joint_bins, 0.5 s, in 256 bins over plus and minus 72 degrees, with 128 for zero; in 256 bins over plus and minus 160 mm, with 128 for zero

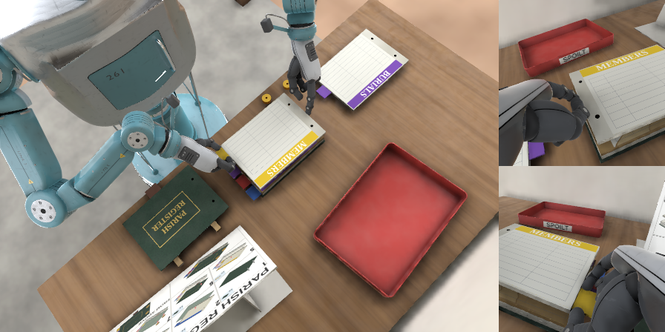R joints 59 23 -64 125 25 -78 90, 454 51 874, -3 57 -82, 100 6 0, 15, tips 16 26 106, 17 67 107, 6 45 62. L joints 132 89 -128 133 75 -48 65, 433 274 893, -11 -47 -87, -98 -10 17, 0, tips 33 -78 94, 25 -116 119, 5 -40 64. Torso joints 213. Base. Camera 806 -39 1711, -32 13 -94, 61 79 -10

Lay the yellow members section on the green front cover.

124 145 135 138 136 134 124 2 128 128 128 128 128 128 128 128 128 122 112 130 137 109 130 162 0 128 128 128 128 134 129 128 128 128 128 128 128 128
